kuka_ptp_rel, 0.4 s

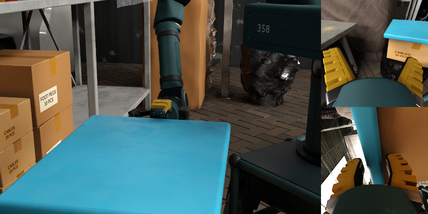R joints 79 87 18 101 -121 -57 79, 380 -231 575, 70 71 0, 0 0 -100, 44. L joints 84 63 9 126 85 65 -39, 325 332 673, 91 -38 -16, -41 -89 -19, 87. Torso joints 7. Camera 888 541 886, -53 -80 -28, -83 55 0

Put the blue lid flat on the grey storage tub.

R: PTP_REL {A1 -0.56, A2 0.50, A3 0.50, A4 0.03, A5 0.71, A6 0.73, A7 -0.43}
R: GRIP(42.8)
